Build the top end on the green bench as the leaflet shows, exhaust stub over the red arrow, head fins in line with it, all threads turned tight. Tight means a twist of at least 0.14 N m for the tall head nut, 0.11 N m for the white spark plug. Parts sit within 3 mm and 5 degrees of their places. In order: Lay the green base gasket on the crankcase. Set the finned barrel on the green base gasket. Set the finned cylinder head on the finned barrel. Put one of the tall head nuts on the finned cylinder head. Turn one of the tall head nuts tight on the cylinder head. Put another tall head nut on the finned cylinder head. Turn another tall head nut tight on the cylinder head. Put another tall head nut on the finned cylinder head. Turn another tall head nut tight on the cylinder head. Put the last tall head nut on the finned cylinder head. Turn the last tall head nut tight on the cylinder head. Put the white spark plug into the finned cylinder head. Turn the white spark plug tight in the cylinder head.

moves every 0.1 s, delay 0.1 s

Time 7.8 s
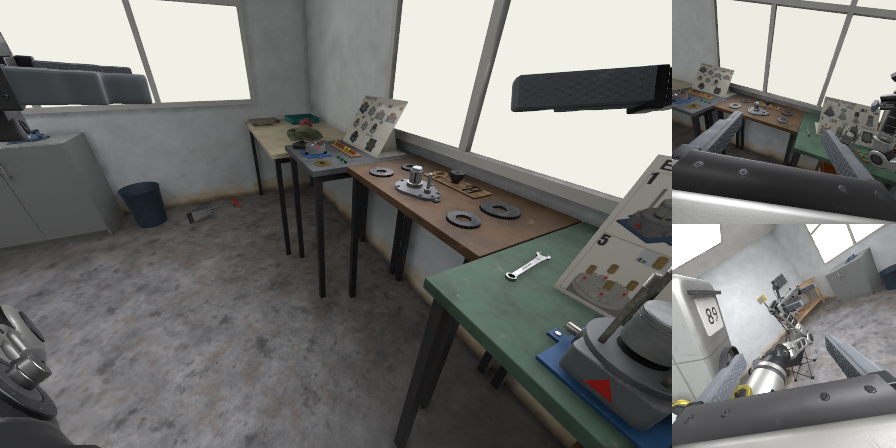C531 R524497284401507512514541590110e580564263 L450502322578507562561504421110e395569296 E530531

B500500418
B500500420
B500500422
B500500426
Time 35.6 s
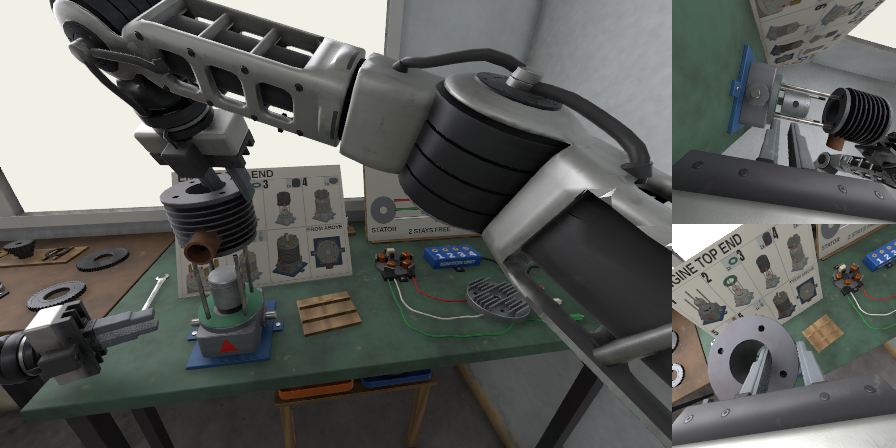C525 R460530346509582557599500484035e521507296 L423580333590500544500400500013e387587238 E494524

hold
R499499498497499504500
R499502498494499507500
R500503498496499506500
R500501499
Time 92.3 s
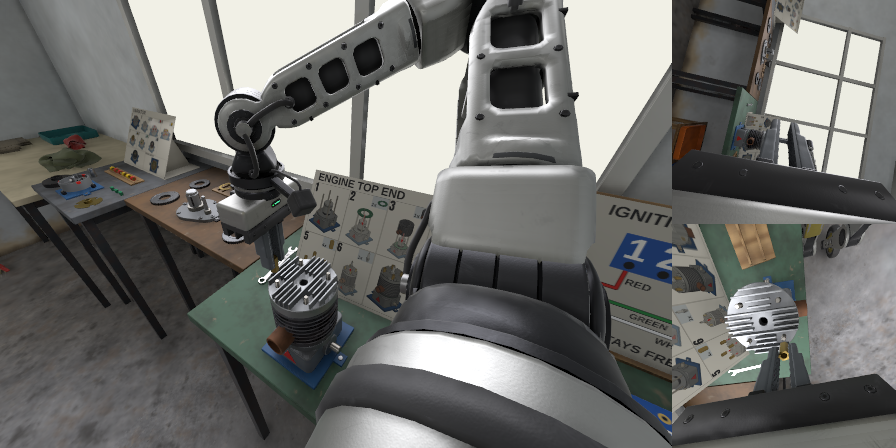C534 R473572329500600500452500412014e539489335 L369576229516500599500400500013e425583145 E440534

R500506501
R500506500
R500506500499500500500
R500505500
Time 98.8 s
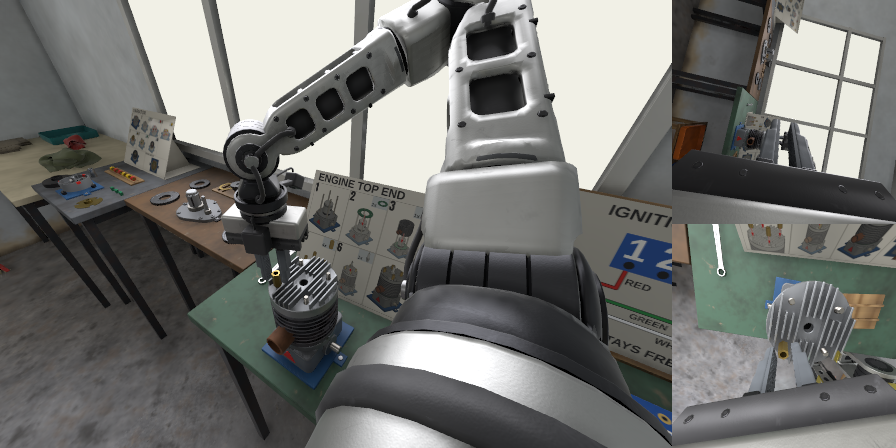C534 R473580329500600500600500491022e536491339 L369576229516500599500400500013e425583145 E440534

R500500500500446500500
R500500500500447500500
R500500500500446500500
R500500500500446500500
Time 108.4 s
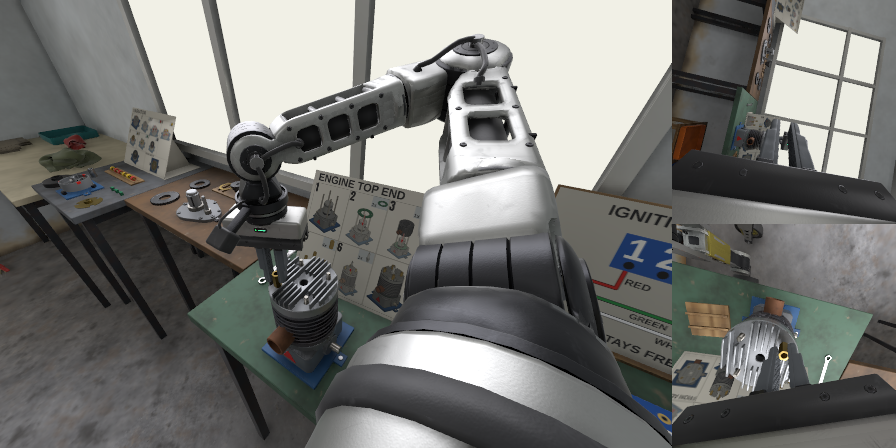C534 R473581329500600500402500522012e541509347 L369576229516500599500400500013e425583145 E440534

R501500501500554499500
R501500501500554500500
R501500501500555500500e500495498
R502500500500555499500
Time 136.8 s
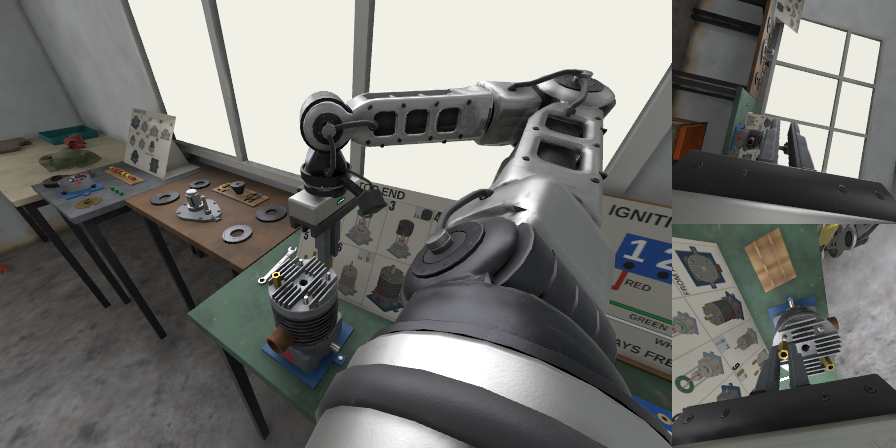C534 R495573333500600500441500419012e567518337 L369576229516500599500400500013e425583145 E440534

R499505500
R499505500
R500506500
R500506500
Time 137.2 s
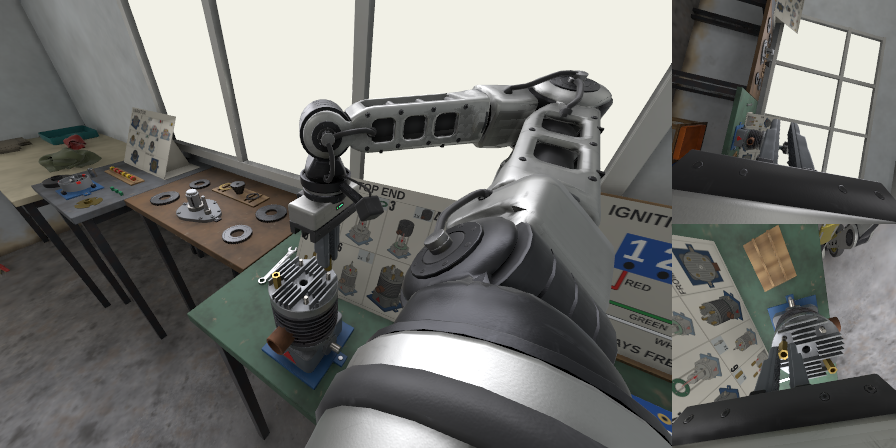C534 R494576334500600500441500419012e566518337 L369576229516500599500400500013e425583145 E440534

R500506500
R500506500
R500506500
R500505500
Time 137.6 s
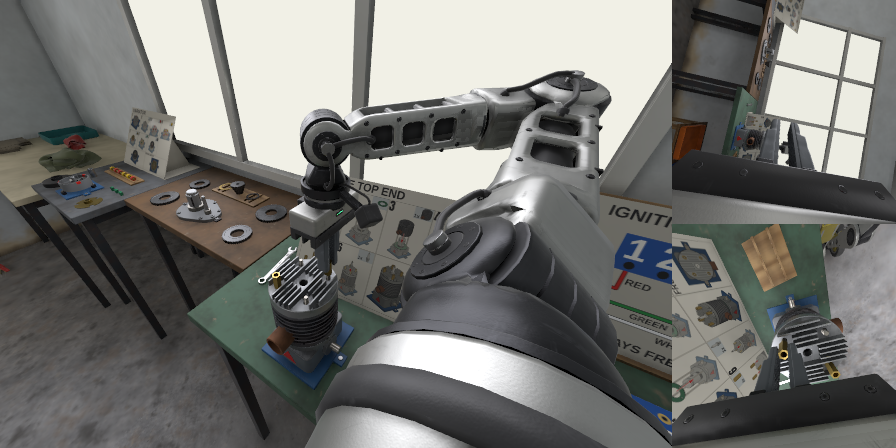C534 R494578334500600500441500419012e566518337 L369576229516500599500400500013e425583145 E440534

R500506500
R500506500
R500506500
R500500500
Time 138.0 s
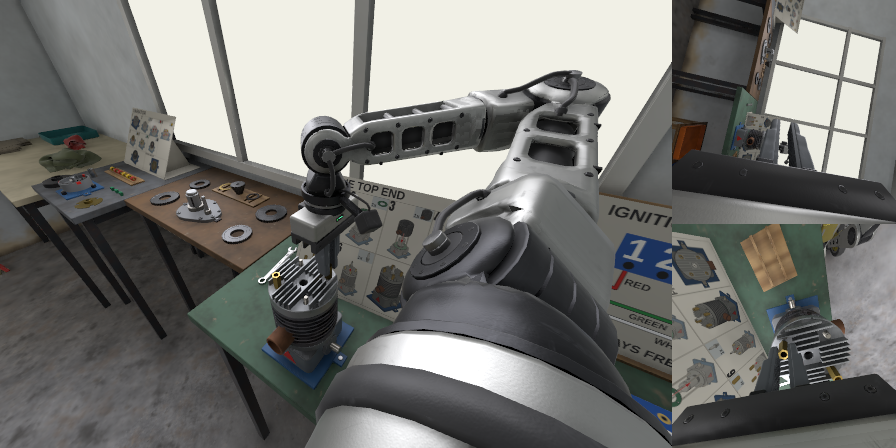C534 R494580334500600500441500419012e566518337 L369576230516500599500400500013e425583145 E440534

hold
hold
hold
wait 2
R500500501500523500500
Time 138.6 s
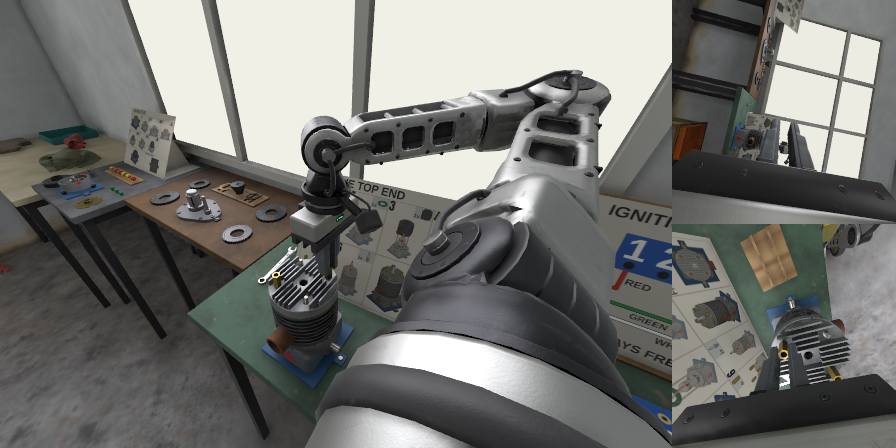C534 R494580333500600500441500419012e566518337 L369576229516500599500400500013e425583145 E440534

R500500501500545500500
R500500501500554500500
R500500501499555500500
R500500501500555500500
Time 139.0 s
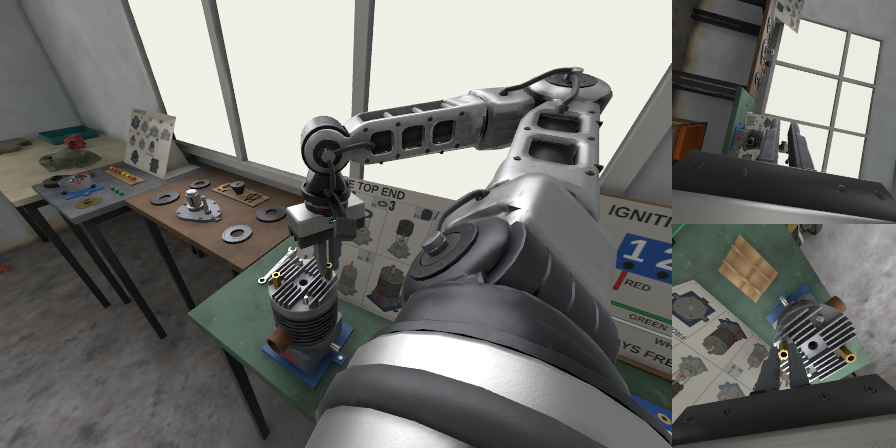C534 R494580334500600500409500459012e566517337 L369576229516500599500400500013e425583145 E440534

R500500501500555500500
R500500501500555500500
R500500500500555500500
R500500500500555500500
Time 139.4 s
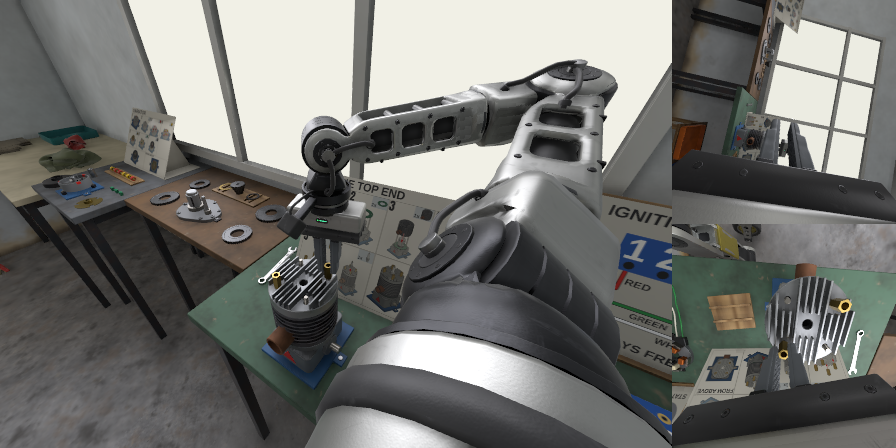C534 R495580334500600500407500538012e566515337 L369576229516500599500400500013e425583145 E440534

R500500500500555500500
R500500500500555500500
R500500500500555500500
R500499500500555500500
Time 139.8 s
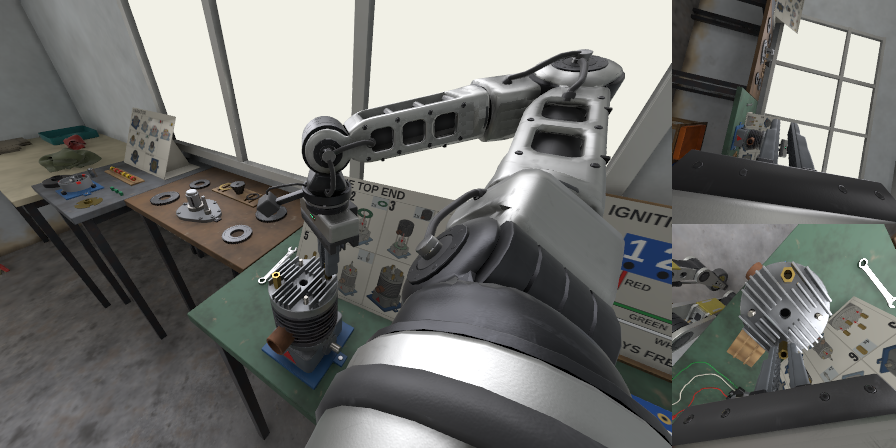C534 R495580333500600500464500593012e566513336 L369576229516500599500400500013e425583145 E440534

R500499500500555500500
R500499500500555500500
R500499500500555500500
R500499500500555500500e498496499
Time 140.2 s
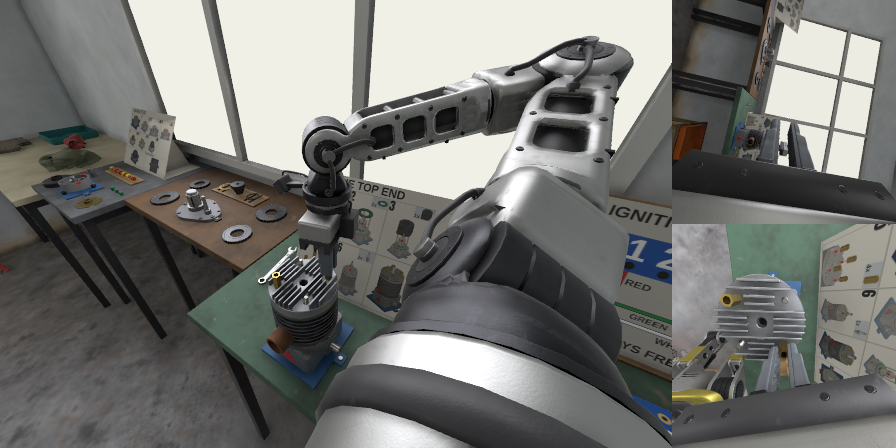C534 R495580333500600500542500591012e565510335 L369576229516500599500400500013e425583145 E440534

R499499500500555500500
R499499500500555500500
R499499500500555500500
R499499500500555500500
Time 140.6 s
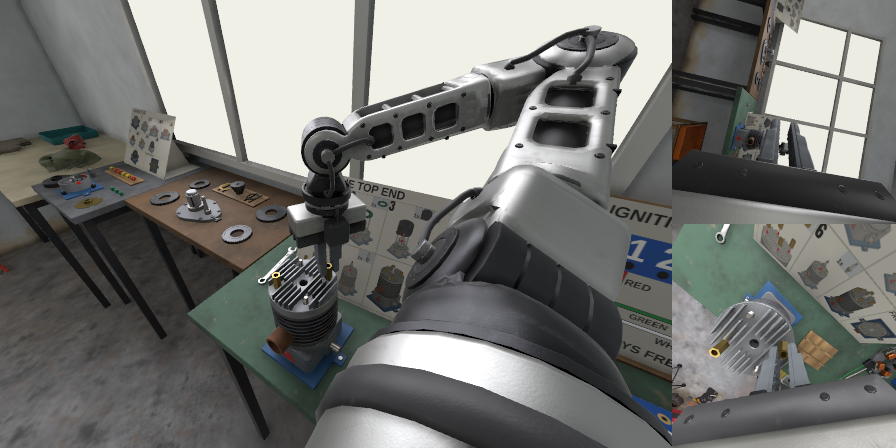C534 R495580333500600500595500532012e564507334 L369576229516500599500400500013e425583145 E440534

R499499500500555500500
R499499501500555500500
R499499501500555500500
R499499501500555500500
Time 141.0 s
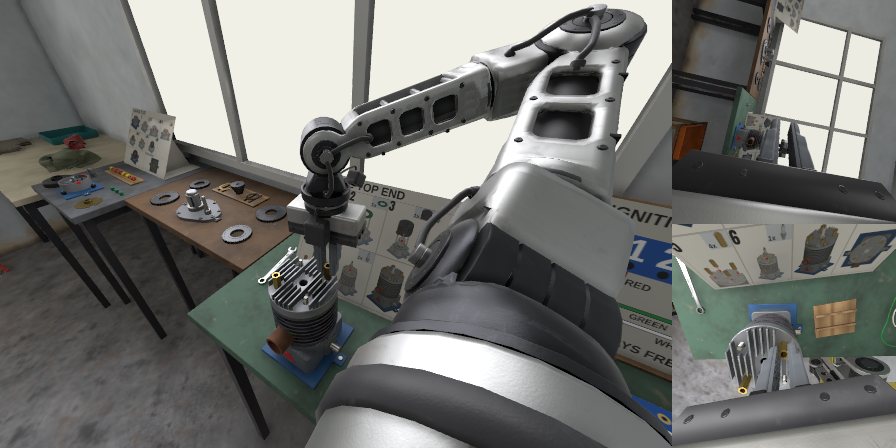C534 R494581333500600500589500454012e563503333 L369576229516500599500400500013e425583145 E440534

R499499501500551500510
R499499501500533500509
hold
hold
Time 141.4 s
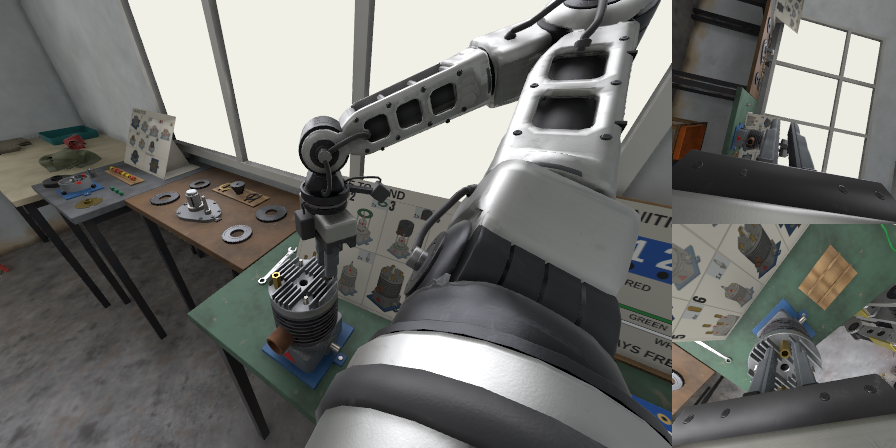C534 R494580334500600500540500408021e561498332 L369576229516500599500400500013e425583145 E440534

hold
R501500499500500500500
hold
hold
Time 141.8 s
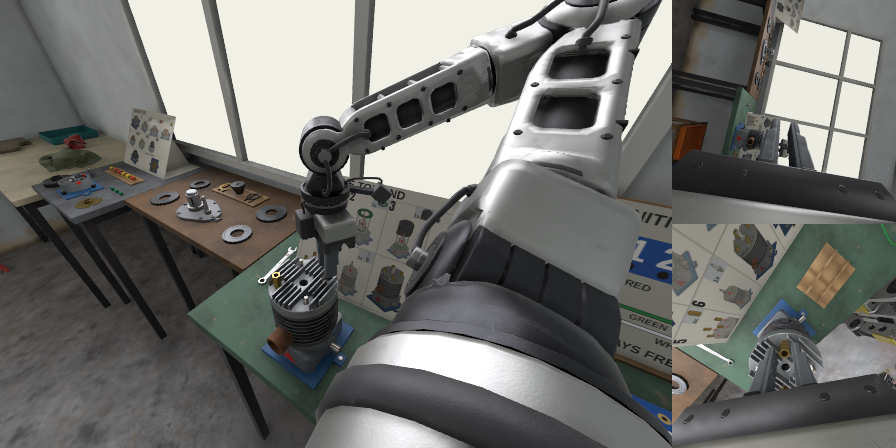C534 R494580333500600500538500408021e561498332 L369576229516500599500400500013e425583145 E440534

hold
R500500500500477500500
R500500500500455500500
R500500500500446500500
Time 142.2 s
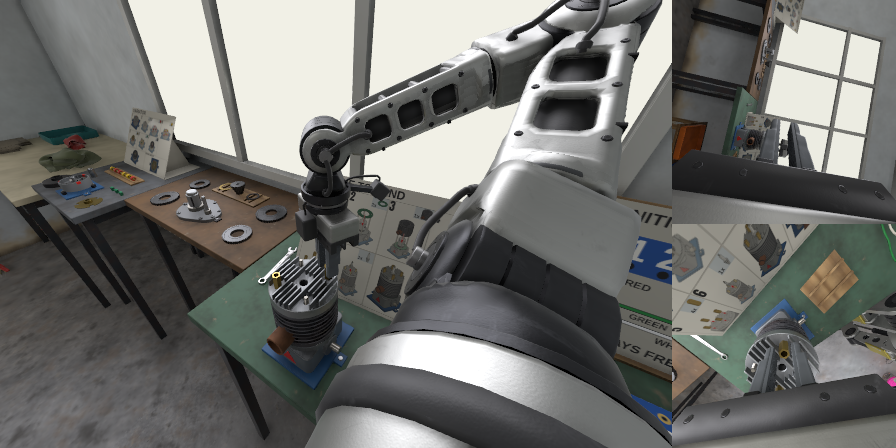C534 R494580333500600500558500418021e561499332 L369576229516500599500400500013e425583145 E440534

R501500501500446500500
R501500501500445500500
R500500500500445500500
R500501500500445500500
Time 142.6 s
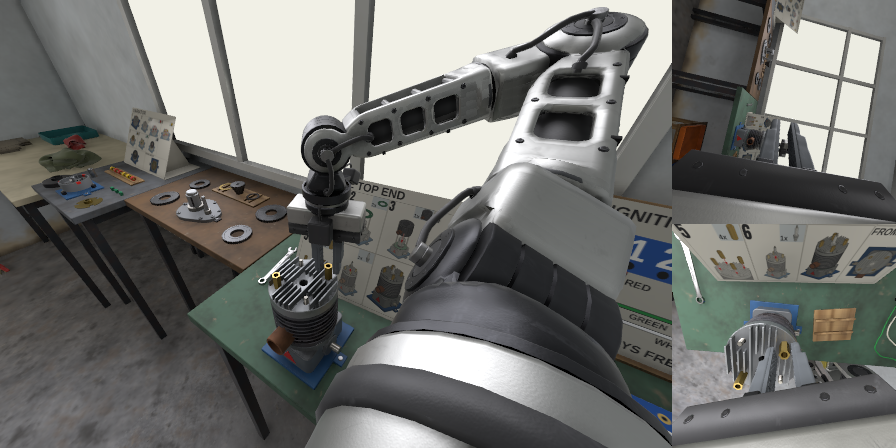C534 R495580333500600500599500484021e564504333 L369576229516500599500400500013e425583145 E440534

R500500500500445500500
R500500500501446500500
R500500500500446500500
R500500500500445500500
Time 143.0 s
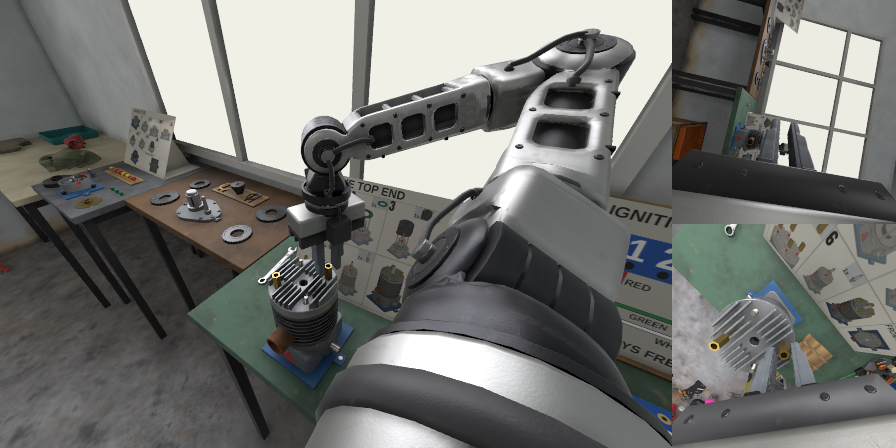C534 R494580333500600500580500560021e565508335 L369576229516500599500400500013e425583145 E440534

R500500500500445500500
R500500499500445500500
R500500500500445500500
R500500500500445500500
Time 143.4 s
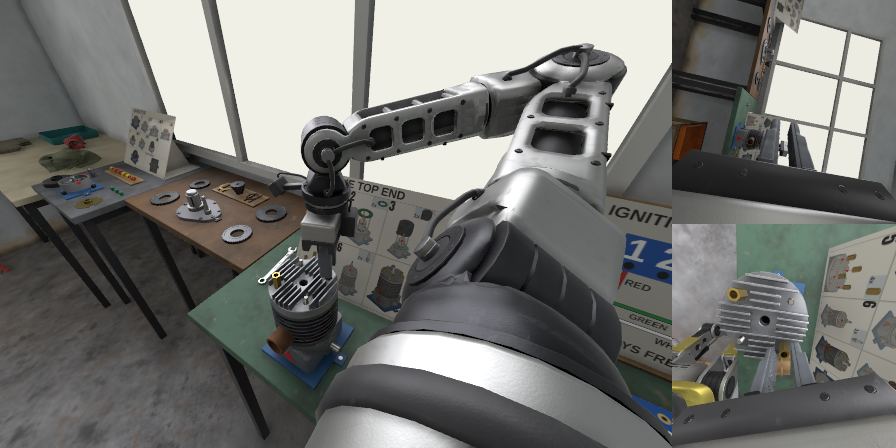C534 R495580333500600500512500599021e565512336 L369576229516500599500400500013e425583145 E440534

R500500500500446500500
R500500500500446500500
R500500500500445500500
R500500500500445500500
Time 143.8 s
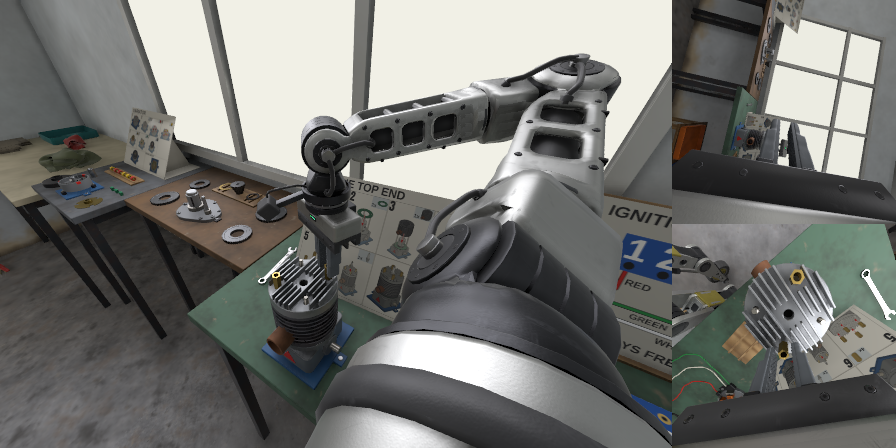C534 R494580333500600500437500577021e566514336 L369576229516500599500400500013e425583145 E440534

R500500500500445500500
R500500500500445500500
R500500500500445500500
R500500500500445500500
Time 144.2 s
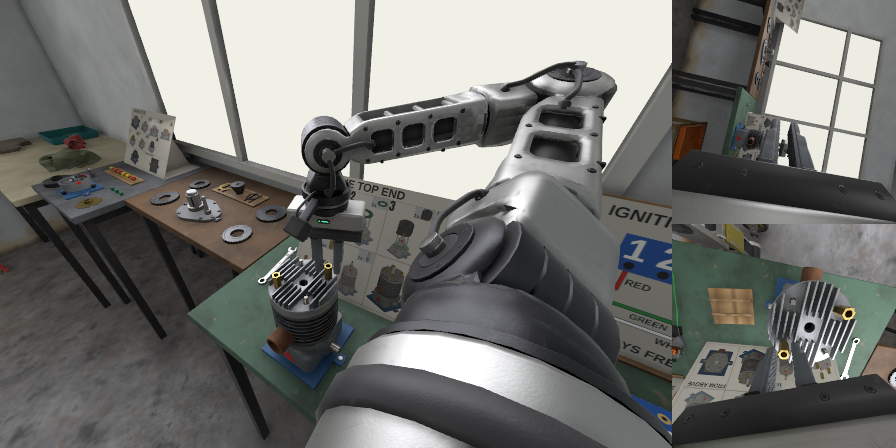C534 R495580333500600500400500508021e566516337 L369576229516500599500400500013e425583145 E440534

R500500500500446500500
R500500500500446500500
R500500501500449500500
R500500501500467500500
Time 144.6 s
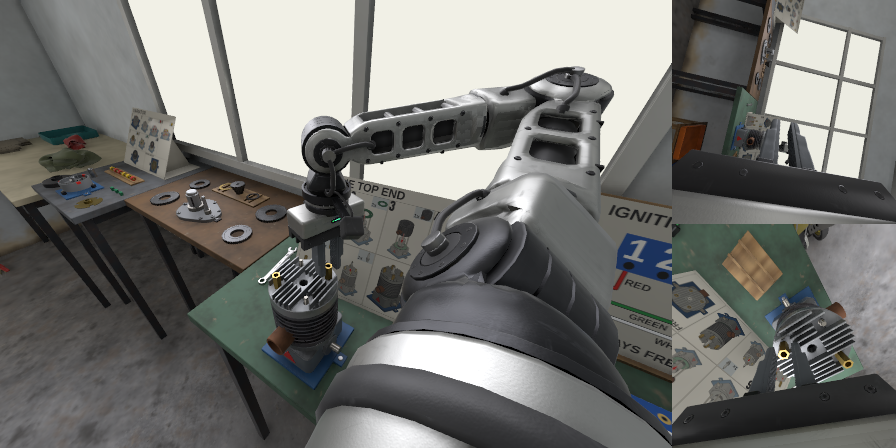C534 R494580333500600500425500434021e566517337 L369576229516500599500400500013e425583145 E440534

hold
hold
R500500499500500500487
hold
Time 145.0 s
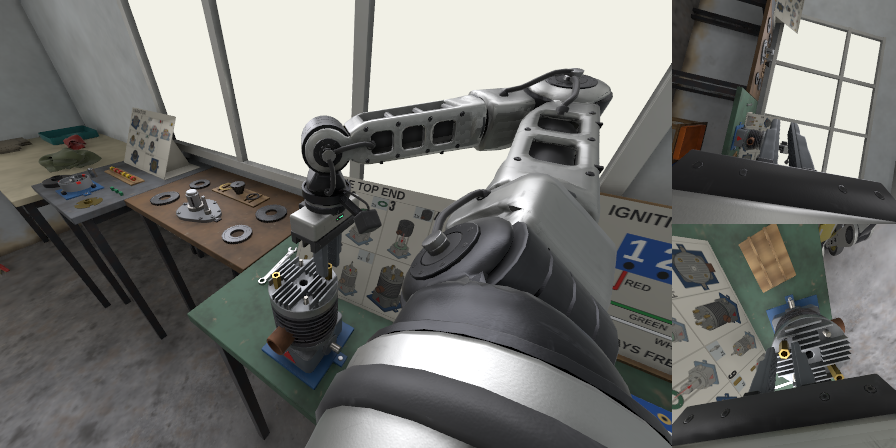C534 R494580333500600500439500421020e566517337 L369576229516500599500400500013e425583145 E440534

hold
hold
R500500500500504500495
R500500500500522500504
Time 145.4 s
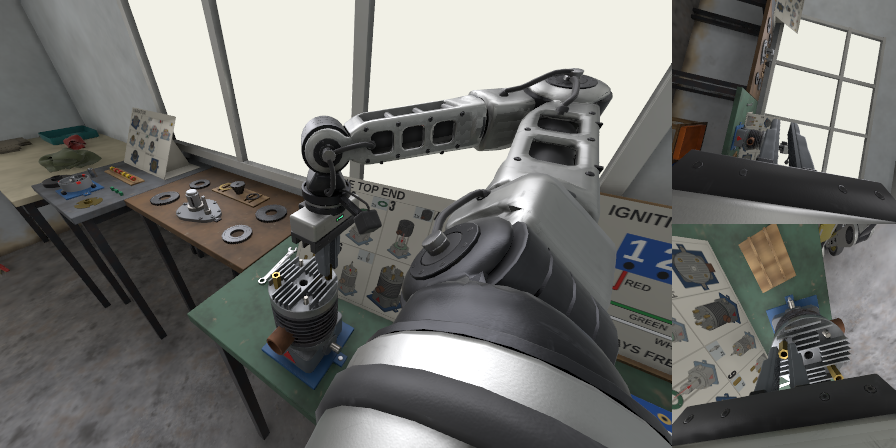C534 R494580333500600500439500421012e566517337 L369576229516500599500400500013e425583145 E440534

R500500500500543500500
R500500500500553500500
R500500500500554500500
R500500500500554500500
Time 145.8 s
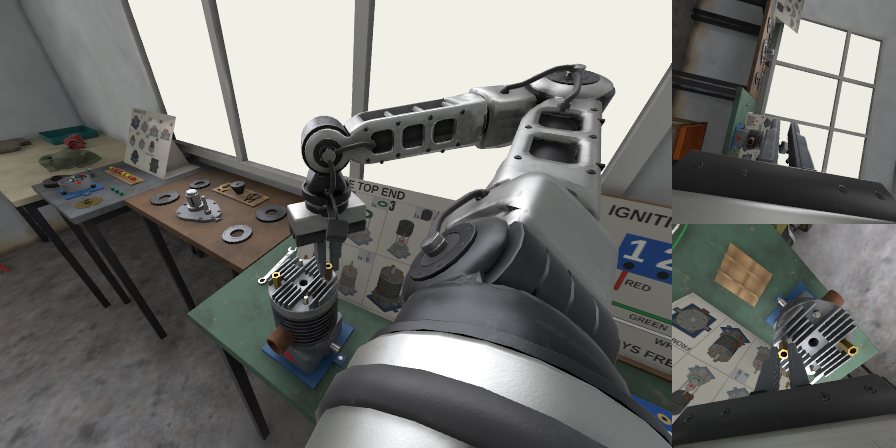C534 R494580333500600500404500470012e566516337 L369576229516500599500400500013e425583145 E440534

R500500500500555500500
R500500500500555500500
R500500500500555500500e499500500
R500500500500555500500
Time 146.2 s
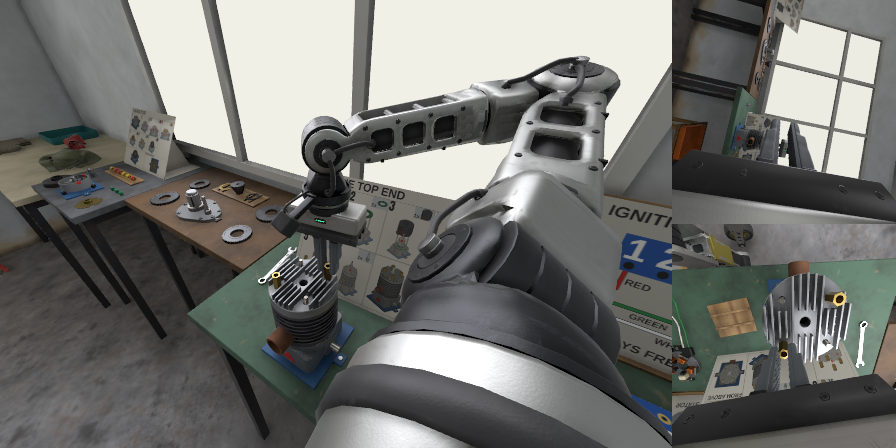C534 R495580333500600500412500548012e566514336 L369576229516500599500400500013e425583145 E440534

R500500500500555500500
R500500500500555500500
R499500500500555500500
R499500500500555500500
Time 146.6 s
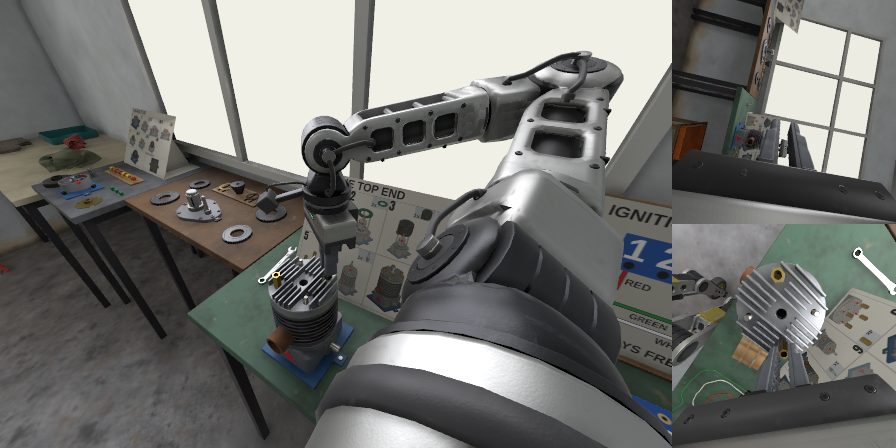C534 R495580333500600500474500597012e566513336 L369576229516500599500400500013e425583145 E440534

R499500500500554500500
R499500500500554500500
R499501501500555501500
R499501501500555501500
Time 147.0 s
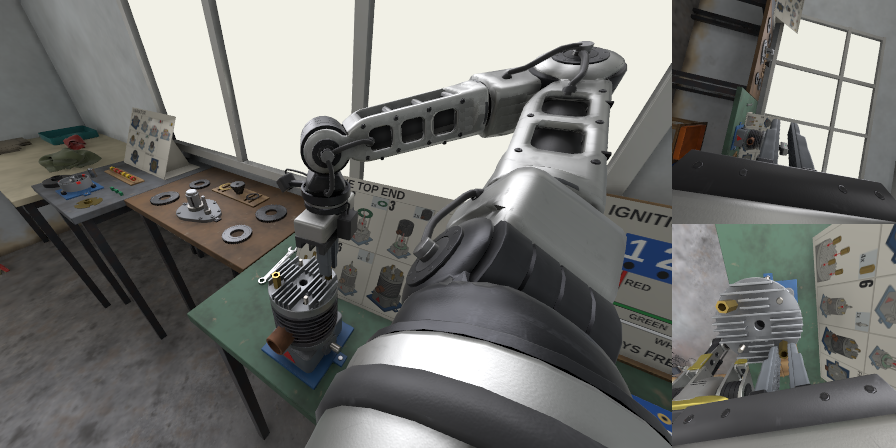C534 R495580333501600500552500586012e565511336 L369576229516500599500400500013e425583145 E440534

R499501501500555500500
R499501501500555500500
R500501501500555500500
R500501501500555500500
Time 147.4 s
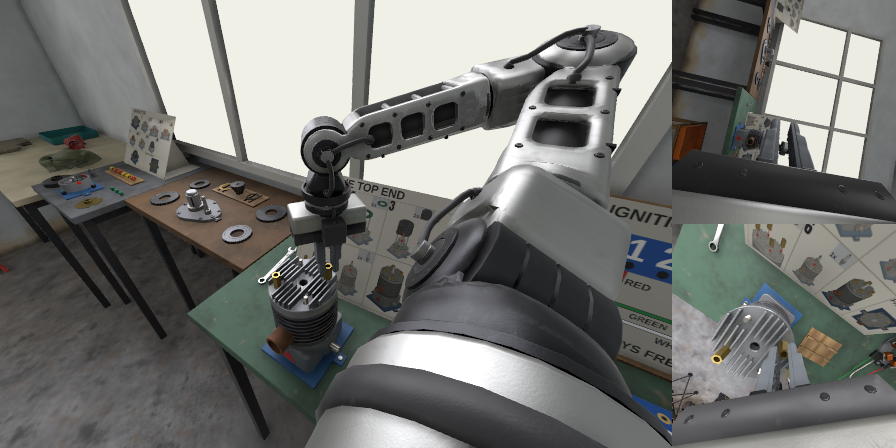C534 R494580333500600500598500522012e564508335 L369576229516500599500400500013e425583145 E440534

R500501501500555500500
R500501501500555500500
R500501501500554500500
R500501501500554500500
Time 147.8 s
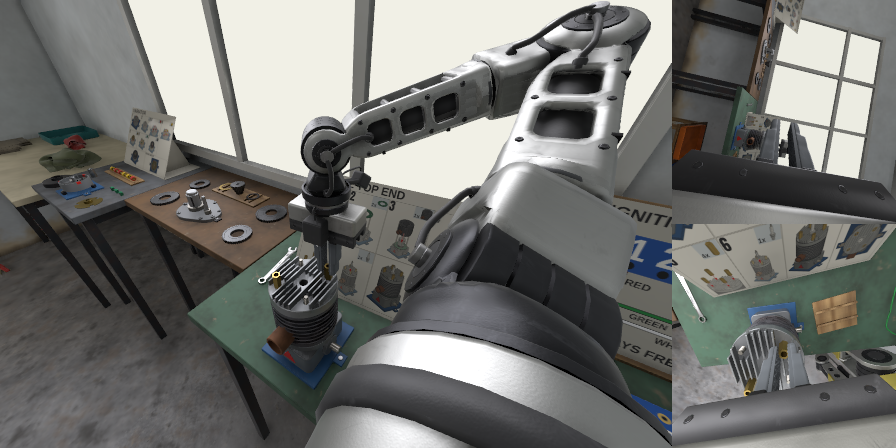C534 R494580333500600500583500445012e563503333 L369576229516500599500400500013e425583145 E440534

R500501501500551500510
R500501501500533500509
hold
R500500500500502500500
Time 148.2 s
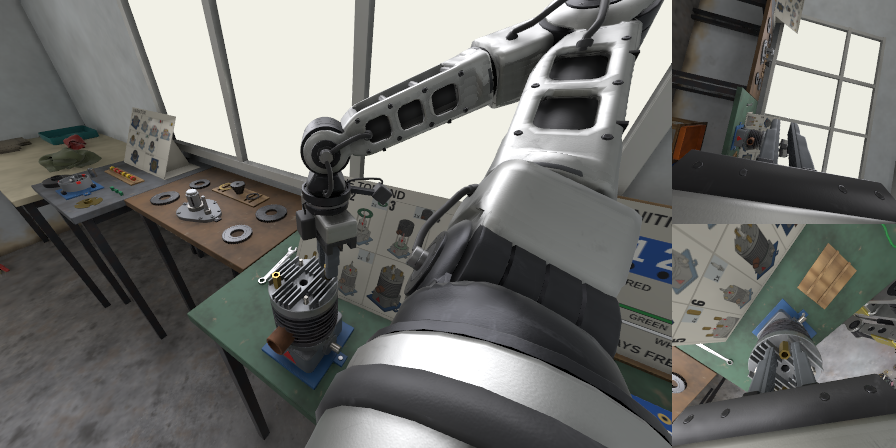C534 R494581333500600500539500408021e561498332 L369576229516500599500400500013e425583145 E440534

hold
hold
R500500500500477500500
R500500500500455500500
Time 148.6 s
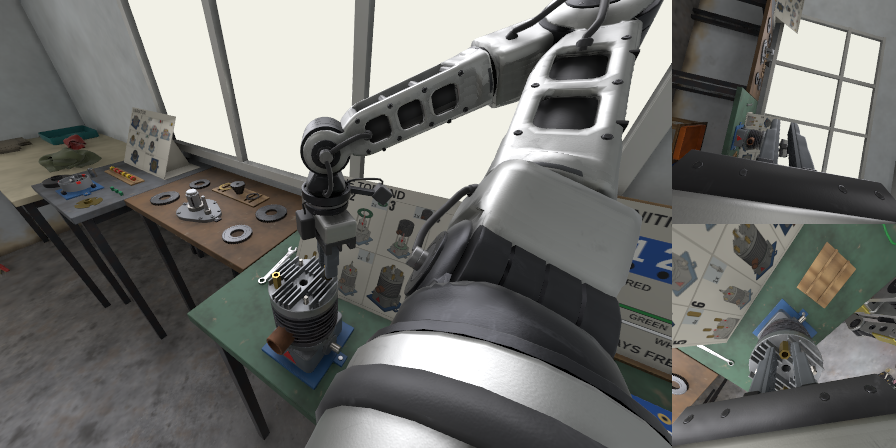C534 R494581334500600500541500409021e561498332 L369576229516500599500400500013e425583145 E440534

R500500500500446500500
R500500500500445500500
R500500500500445500500
R500500500500445500500
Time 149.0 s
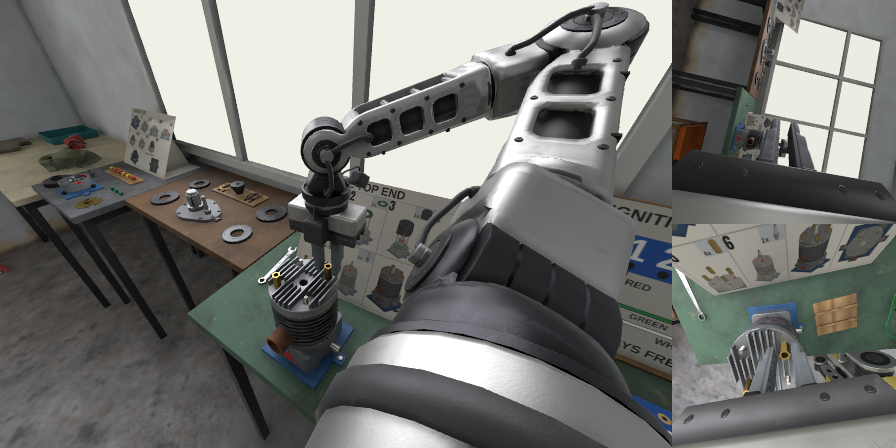C534 R494581333500600500594500465021e563503333 L369576229516500599500400500013e425583145 E440534

R501500500501445500500
R500500500501446500500
R500500500500446500500
R500500500500445500500
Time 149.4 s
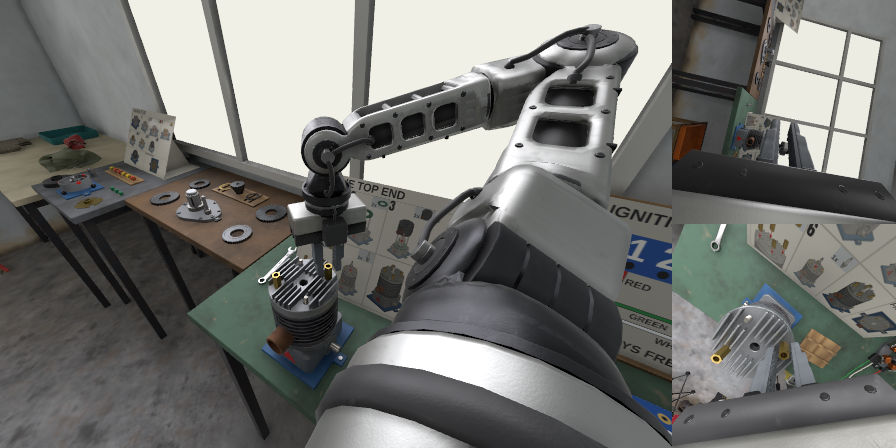C534 R494580333500600500590500543021e564507335 L369576229516500599500400500013e425583145 E440534

R500500500500445500500
R500500499500445500500
R500500500500445500500
R500500500500445500500
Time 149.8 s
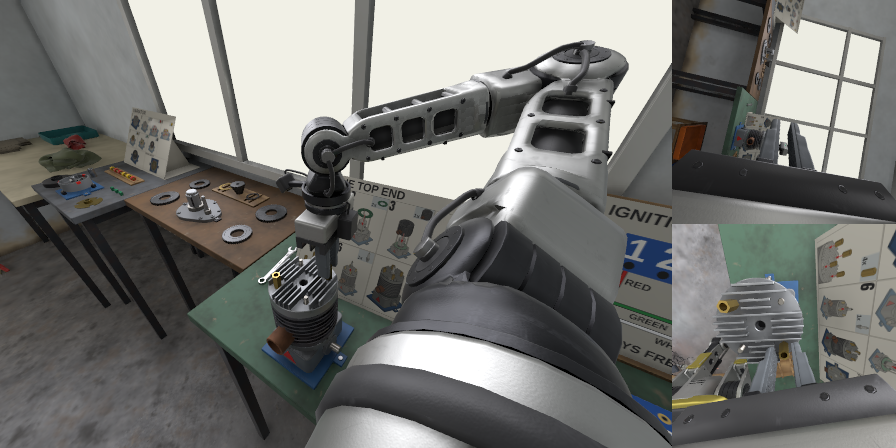C534 R494580333500600500531500595021e565511335 L369576229516500599500400500013e425583145 E440534

R500500500500446500500
R500500500500446500500
R500500500500445500500
R500500500500445500500
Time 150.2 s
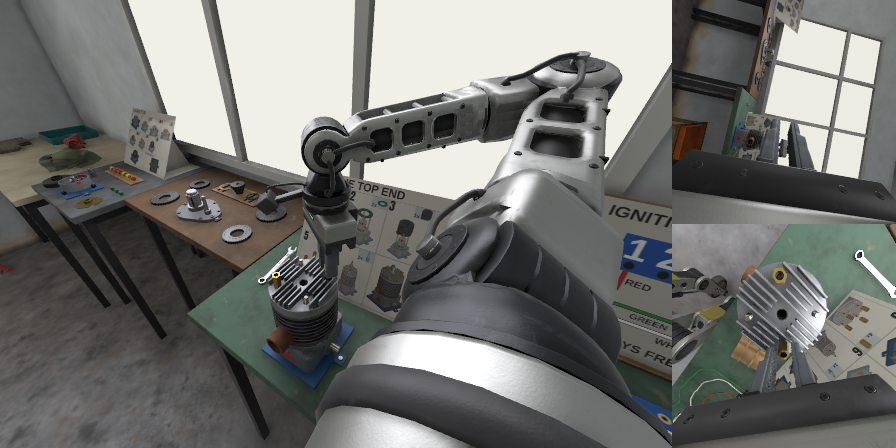C534 R495580333500600500453500588021e566513336 L369576229516500599500400500013e425583145 E440534

R500500500500445500500
R500500500500445500500
R500500500500445500500
R500500500500446500500
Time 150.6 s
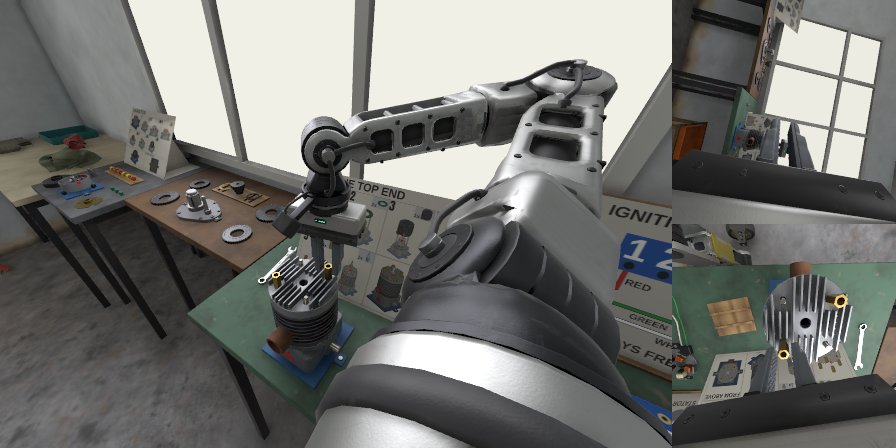C534 R494580333500600500404500527021e566515337 L369576229516500599500400500013e425583145 E440534

R500500500500446500500
R500500500500445500500
R500500500500445500500
R500500500500449500500
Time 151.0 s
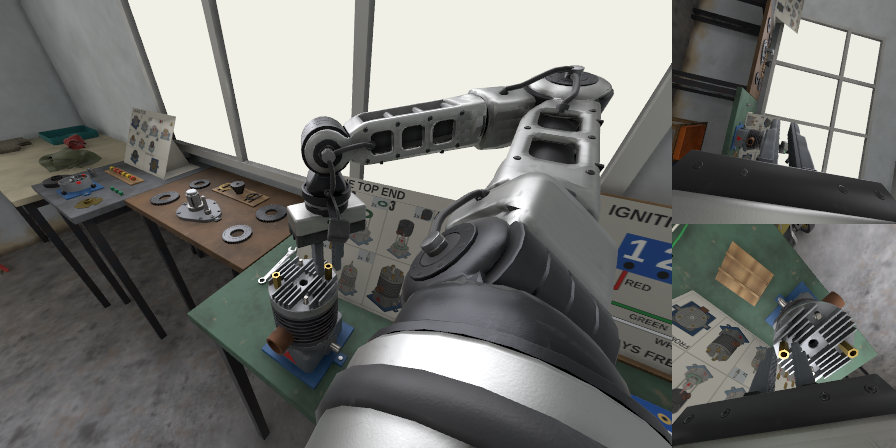C534 R494580333500600500414500450021e566517337 L369576229516500599500400500013e425583145 E440534

R500500500500468500500
R500500500500488500500
hold
R500500500500500500487
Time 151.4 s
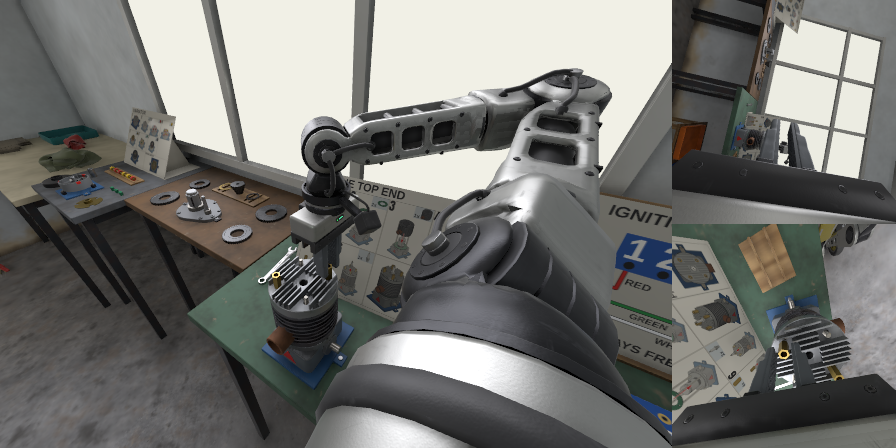C534 R494580333500600500439500421021e566517337 L369576229516500599500400500013e425583145 E440534

hold
hold
hold
R500500500500504500495
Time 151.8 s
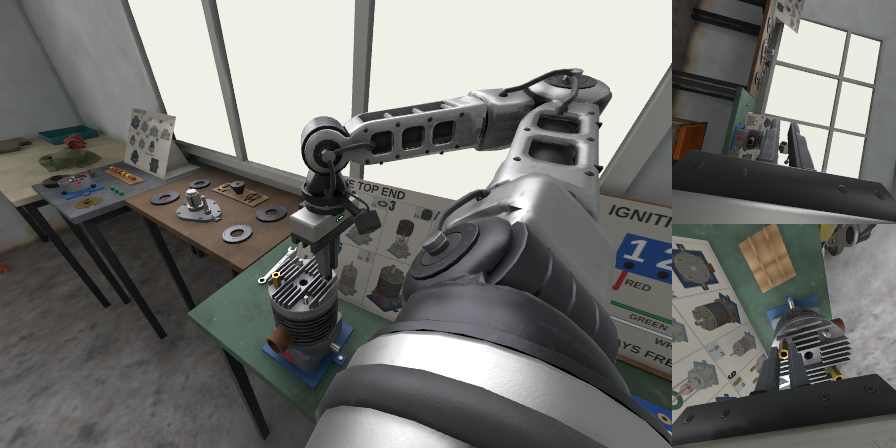C534 R494580333500600500439500421012e566517337 L369576229516500599500400500013e425583145 E440534

R500500500500522500504
R500500500500542500500
R500500500500553500500
R500500500500555500500
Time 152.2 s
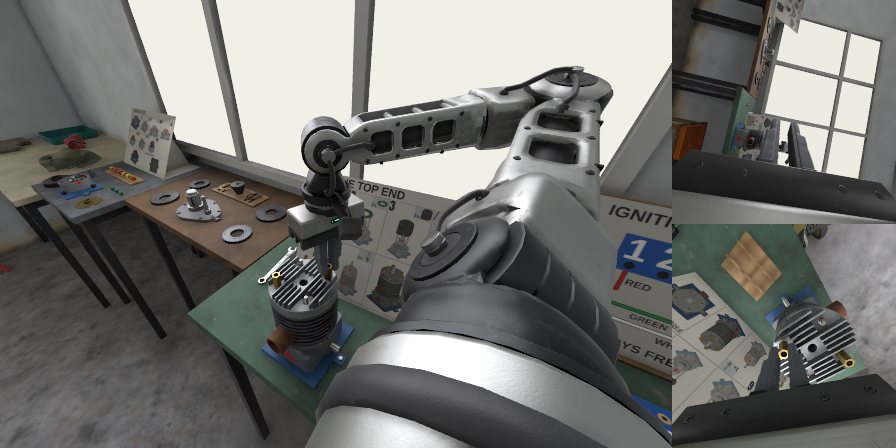C534 R494580333500600500412500452012e566517337 L369576229516500599500400500013e425583145 E440534

R500501500500555500500
R500501500500555500500
R500501500500554500500
R500501500500554500500e500500500
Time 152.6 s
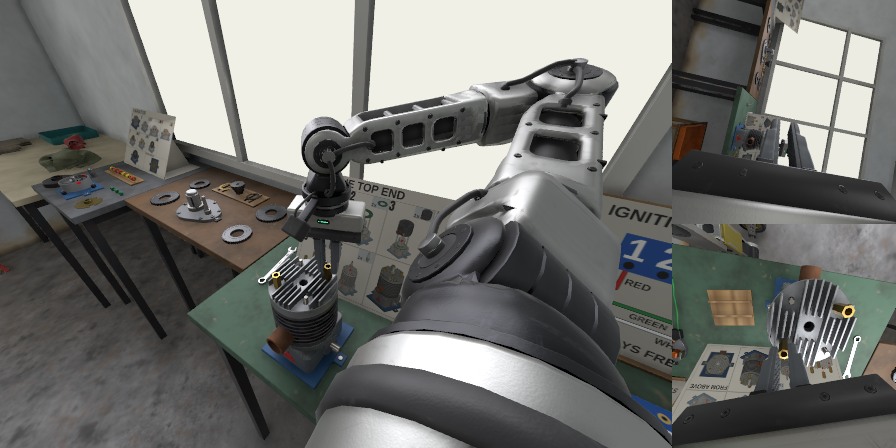C534 R495581333500600500405500530012e566515337 L369576229516500599500400500013e425583145 E440534

R500501500500555500500
R500501500500555500500
R499501500500555500500
R499501500500555500500
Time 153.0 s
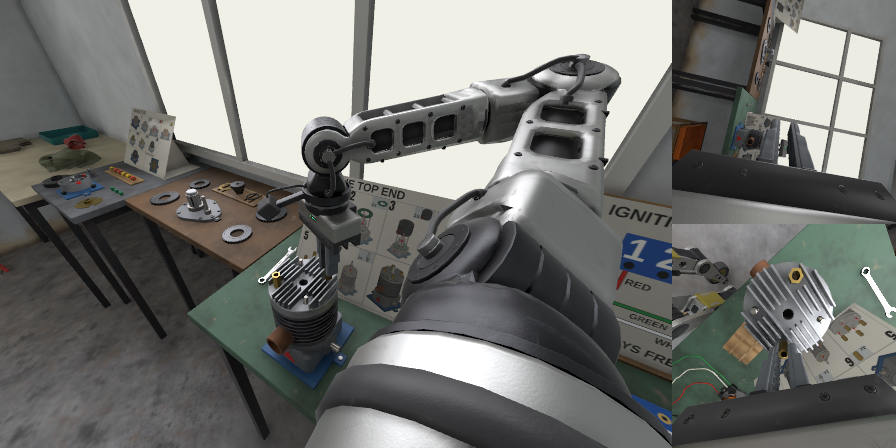C534 R495580333500600500455500589012e566514336 L369576229516500599500400500013e425583145 E440534

R499501500500555500500
R499501500500555500500
R499501501500555500500
R499501501500555500500
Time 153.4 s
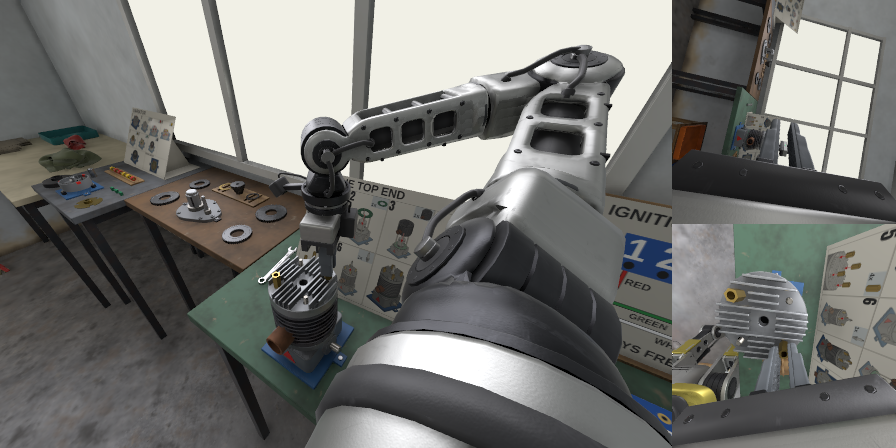C534 R495581333501600500534500594012e565512336 L369576229516500599500400500013e425583145 E440534

R499501501500554500500
R499501501500554500500
R499501501500555500500
R500501501500555500500
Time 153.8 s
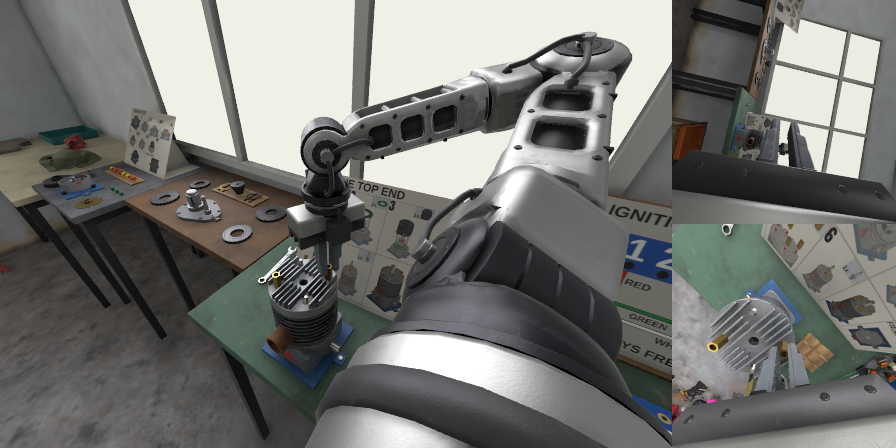C534 R495581333500600500591500541012e564509335 L369576230516500599500400500013e425583145 E440534

R500501501501555500500
R500501501501555500500
R500501501500555500500
R500501501500555500500
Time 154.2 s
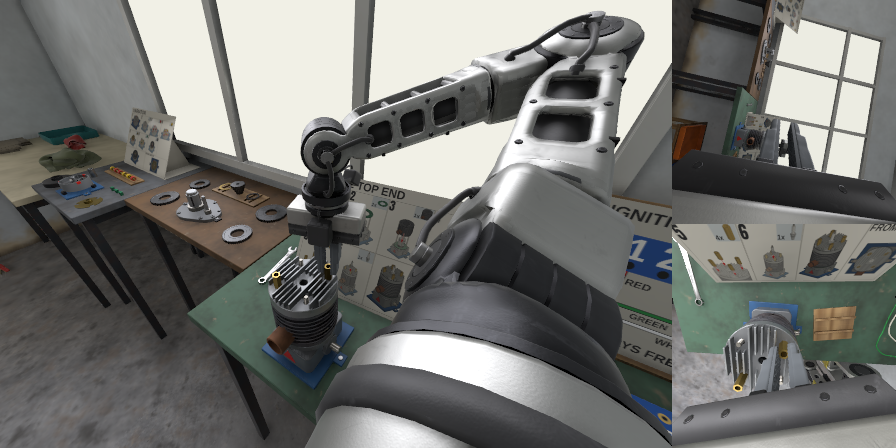C534 R495581333500600500593500463012e564505334 L369576229516500599500400500013e425583145 E440534

R500501501500555500500
R500501501500551500510
R500501501500532500509
R500500501500512500500
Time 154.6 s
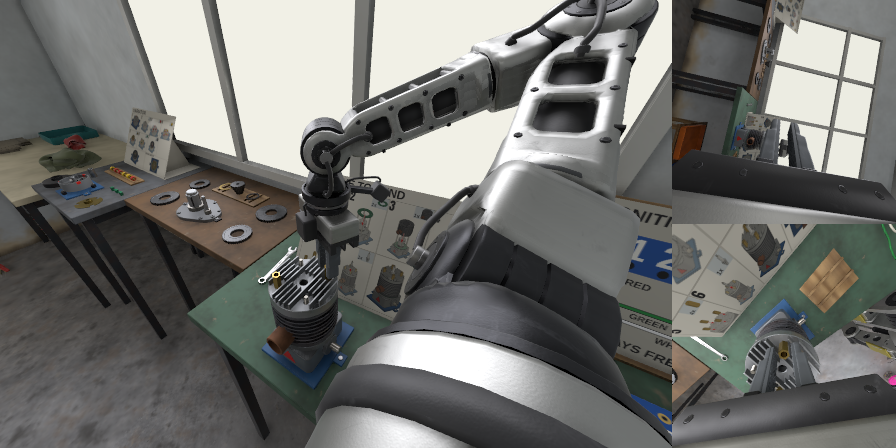C534 R495581333500600500542500409022e562500332 L369576229516500599500400500013e425583145 E440534

hold
hold
hold
R500500500500478500500
R500500500500455500500
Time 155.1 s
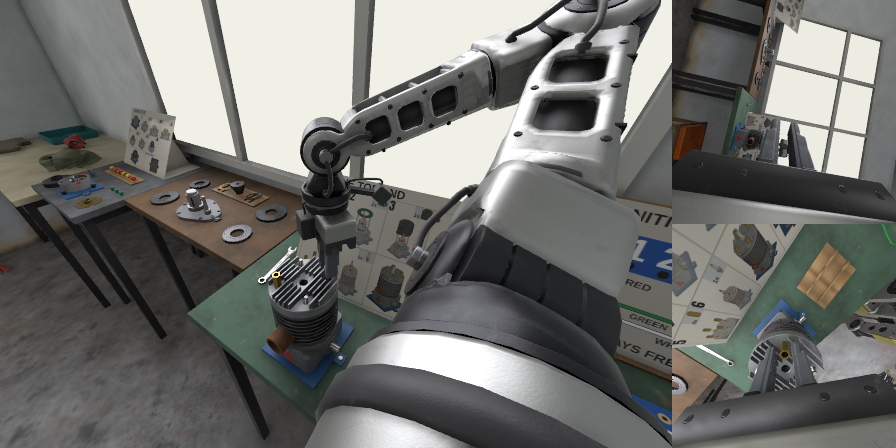C534 R494581333500600500538500408021e562499332 L369576229516500599500400500013e425583145 E440534

R500501500500446500500
R500501500500445500500
R500500499500445500500
R500500500500445500500
